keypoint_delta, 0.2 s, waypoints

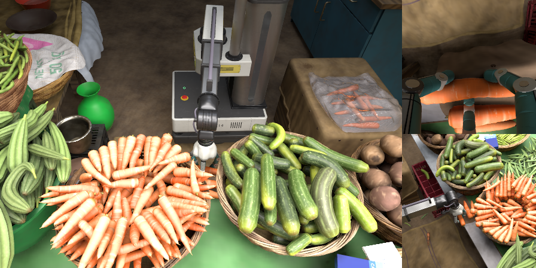R 37 974 706, -2 99 -12, 79 -6 -61, 45, tips 0 -34 147, 31 17 146, -19 11 151. Camera 991, 2 74 68, 100 -3 0

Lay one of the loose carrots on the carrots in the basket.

R502498514509498465485494484t500500501i494502501m504498499
